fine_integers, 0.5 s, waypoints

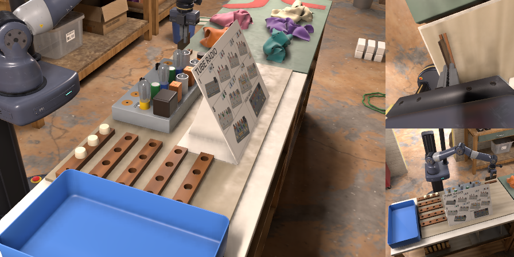R 330 608 101, 0 0 -100, 99 12 0, 3. Base. Camera 1073 -789 750, -36 74 -57, 89 46 4
32956,60770,10095,20847,23479,51,290,0,0,0

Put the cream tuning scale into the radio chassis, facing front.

33742,50833,15904,20848,23472,28,0,-3,-5,0
